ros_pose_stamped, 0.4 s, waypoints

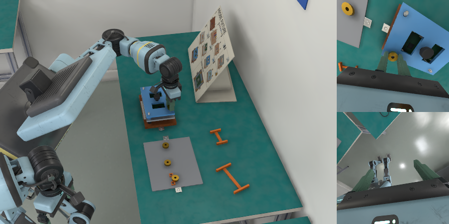R 328 -281 347, 0 0 -100, 0 -100 0, 110. L 409 474 88, 0 0 -100, -64 77 0, 25. Base. Camera 785 -789 1337, -21 68 -70, 96 29 0
right_pose: {position: {x: 0.3281, y: -0.2810, z: 0.3469}, orientation: {x: -1.000, y: 0.000, z: 0.000, w: 0.000}}
right_gripper: {position: 0.1100}
left_pose: {position: {x: 0.4094, y: 0.4738, z: 0.0877}, orientation: {x: 0.339, y: -0.941, z: 0.001, w: 0.002}}
left_gripper: {position: 0.0250}
base: {forward: 0.0000, left: 0.0000, turn_left: 0.000}

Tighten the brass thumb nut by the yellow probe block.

right_pose: {position: {x: 0.3283, y: -0.2808, z: 0.3470}, orientation: {x: -1.000, y: 0.000, z: 0.000, w: 0.000}}
left_pose: {position: {x: 0.4096, y: 0.4747, z: 0.0892}, orientation: {x: -0.053, y: -0.999, z: 0.000, w: 0.000}}
left_gripper: {position: 0.0000}
base: {forward: 0.0000, left: 0.0001, turn_left: 0.000}
